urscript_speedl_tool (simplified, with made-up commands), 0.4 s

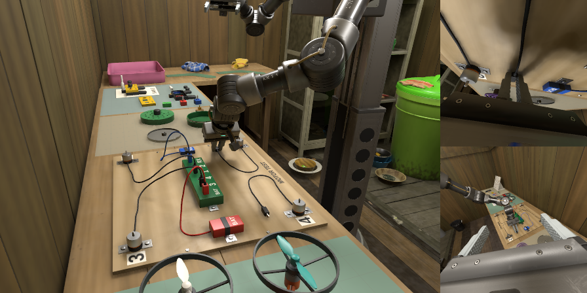R 4 9 1309, -11 25 -96, -99 -7 10, 110. L -12 434 949, -14 83 54, -97 0 -25, 12. Base. Camera 449, 0 41 91, 100 0 0

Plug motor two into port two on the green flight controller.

right: speedl(in_tool([0.000, 0.000, 0.000, 0.00, 0.00, 0.00]), a=5)
right: rq_move(0)
left: speedl(in_tool([-0.009, 0.002, -0.022, 0.00, 0.00, 0.00]), a=5)
left: rq_move(255)
set_base([0.000, 0.000, 0.000])
